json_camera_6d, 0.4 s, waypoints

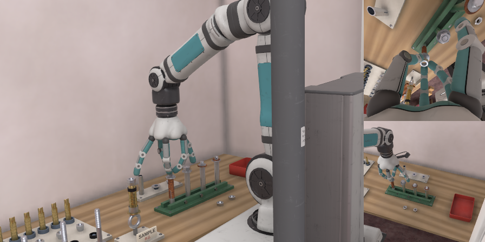R -33 131 1301, 5 98 21, 49 16 -86, 15, tips 0 -15 146, 90 -29 145, 9 12 146, -10 13 146, -89 -29 145. Camera 1337, -5 -98 -20
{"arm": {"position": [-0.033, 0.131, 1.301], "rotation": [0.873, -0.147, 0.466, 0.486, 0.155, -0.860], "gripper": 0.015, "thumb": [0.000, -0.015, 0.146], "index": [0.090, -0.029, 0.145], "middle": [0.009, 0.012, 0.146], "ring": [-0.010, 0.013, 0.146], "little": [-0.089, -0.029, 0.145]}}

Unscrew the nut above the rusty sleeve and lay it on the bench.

{"arm": {"position": [-0.033, 0.121, 1.298], "rotation": [0.871, -0.147, 0.469, 0.488, 0.155, -0.859], "gripper": 0.000, "thumb": [0.000, -0.004, 0.139], "index": [0.090, -0.029, 0.145], "middle": [0.003, 0.004, 0.140], "ring": [-0.002, 0.004, 0.140], "little": [-0.089, -0.029, 0.145]}}
